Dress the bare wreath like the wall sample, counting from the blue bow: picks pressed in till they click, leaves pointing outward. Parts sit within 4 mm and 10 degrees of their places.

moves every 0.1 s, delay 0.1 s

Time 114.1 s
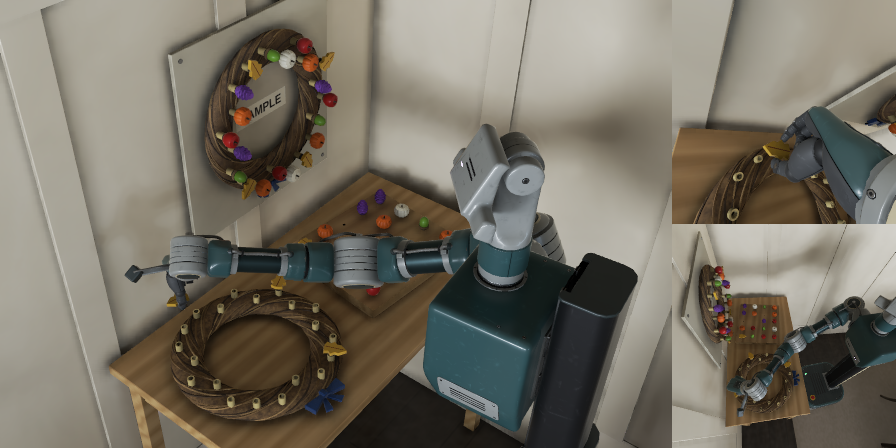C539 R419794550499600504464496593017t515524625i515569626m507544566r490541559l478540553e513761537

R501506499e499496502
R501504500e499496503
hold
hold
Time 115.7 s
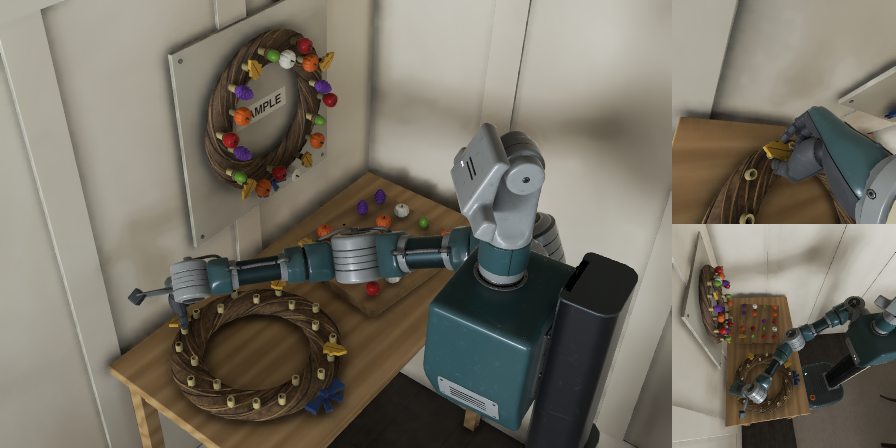C539 R418807550498600504463495593017t514524625i515569626m507544566r490542558l478540553e513759539

Rt501507498
hold
R501500500
hold
hold
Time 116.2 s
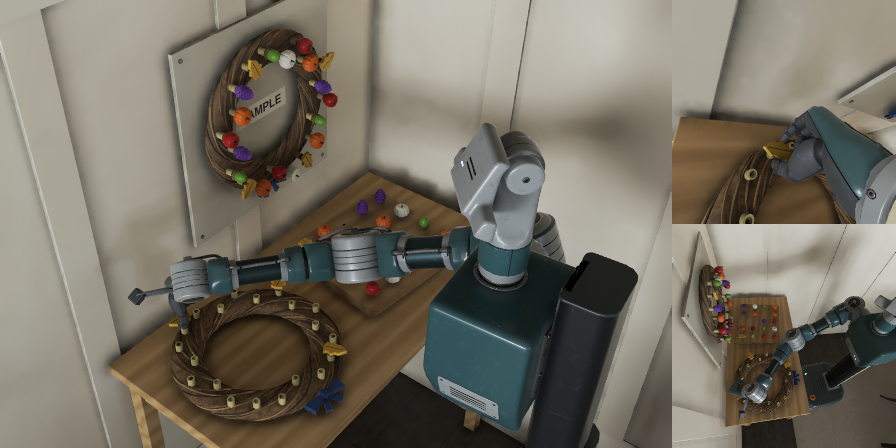C539 R418807550498600504463495593017t514524624i515569626m507544566r490542558l478540553e513759539

hold
R501505499
R501508499
R501507499e499497500
R501503499
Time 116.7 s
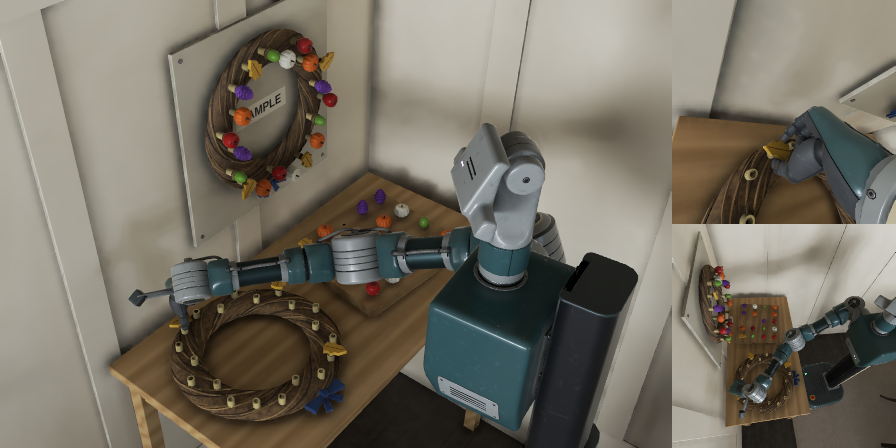C539 R418809550498600504463495593017t514524624i515569626m507544566r490542558l478540553e513759539

hold
hold
R501501499t501503499i501497499
R501502499t499500500i500499500
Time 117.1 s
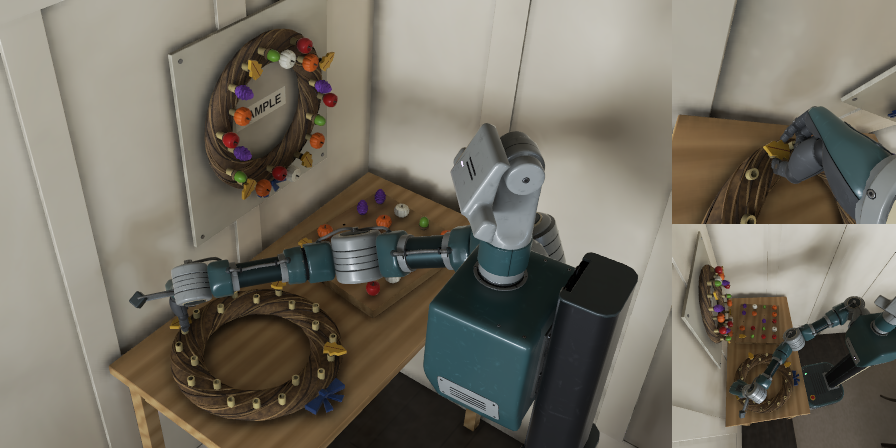C539 R418810550498600504463495593017t514524624i515569626m507544566r490542558l478540553e513759539

Rt500499500i500501500
Rt500498500i500502500e498494501
R501500499t500498500i500502500
R501498500t500497500i500502500
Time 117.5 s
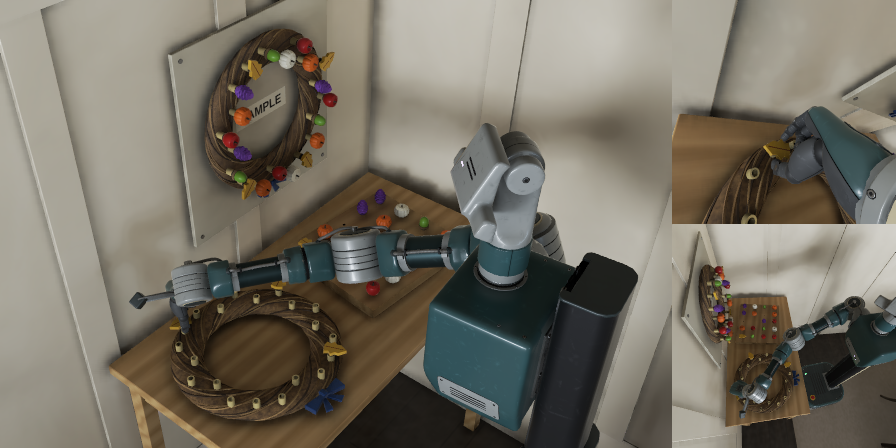C539 R418810550498600504463495593020t514522624i515571626m507544566r490542558l478540553e513758539

R501494499t500493501i500507500m500500503r500500502l500500502e497491504
R501491499t501494500m500500506r500500504e497488506
R500490499t501496500l501499505e497489504
R501493499m500500505r500500503e498491503
